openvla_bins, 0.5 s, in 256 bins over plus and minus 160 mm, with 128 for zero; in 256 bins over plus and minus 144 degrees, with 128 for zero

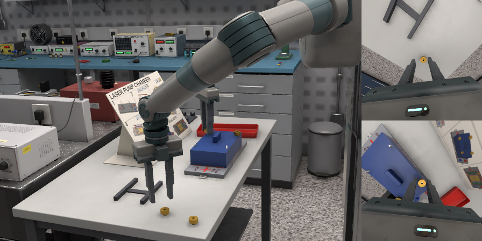R 101 33 1717, 5 95 30, -37 -26 89, 33. L -55 212 1280, 5 95 30, 92 -16 35, 42. Base. Camera 633, -5 -95 -29

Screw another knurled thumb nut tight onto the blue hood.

128 128 128 125 74 111 65 128 128 128 128 128 128 84 128 128 128
